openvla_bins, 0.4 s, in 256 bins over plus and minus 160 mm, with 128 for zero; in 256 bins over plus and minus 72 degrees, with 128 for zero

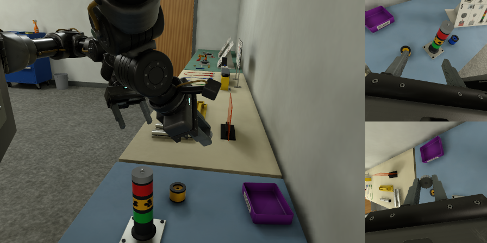R 47 26 560, 52 51 68, 0 80 -60, 26. L -136 1 769, 41 84 -37, -82 16 -54, 74. Base. Camera 528, 4 -93 -37

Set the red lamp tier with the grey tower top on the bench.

128 128 128 128 128 128 0 141 176 70 128 147 134 172 128 128 128
